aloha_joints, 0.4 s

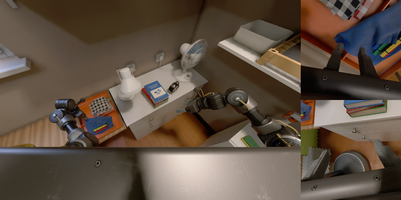R joints 22 47 -30 118 -69 -17 84, 433 -209 249, 23 60 -76, 69 -65 -30, 90. L joints 16 7 51 82 -51 -99 -38, 425 516 106, 4 1 -100, -60 -80 -3, 32. Torso joints 944. Base. Head 0 58. Camera 119 0 845, 53 0 -85, 0 -100 0
[0.287, 0.120, 0.897, 1.439, -0.891, -1.736, -0.655, 0.29, 0.381, 0.826, -0.520, 2.057, -1.209, -0.295, 1.472, 0.82, 0.944, 0.000, 0.000, 0.000, 0.000, 1.014]

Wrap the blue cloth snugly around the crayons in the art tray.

[0.223, 0.009, 0.887, 1.618, -0.815, -1.762, -0.496, 0.32, 0.380, 0.826, -0.520, 2.057, -1.208, -0.295, 1.472, 0.82, 0.944, 0.000, 0.000, 0.000, 0.000, 1.013]
